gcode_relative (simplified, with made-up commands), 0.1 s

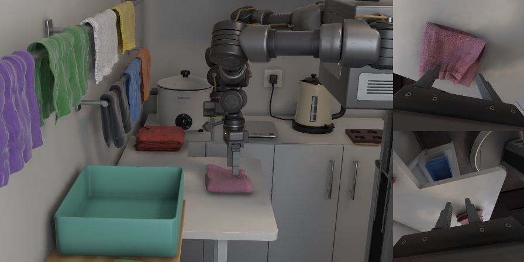R 449 -204 78, 0 43 -90, -100 0 0, 31. L 408 -9 46, -1 11 -99, 11 -99 -11, 85. Base. Camera 497 1540 645, 2 -95 -30, -100 -2 1

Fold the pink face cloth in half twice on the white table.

T2 G91 G1 X-0.1 Y-0.6 Z5.4 A-0.7 B-0.3 C-0.3 S85.1
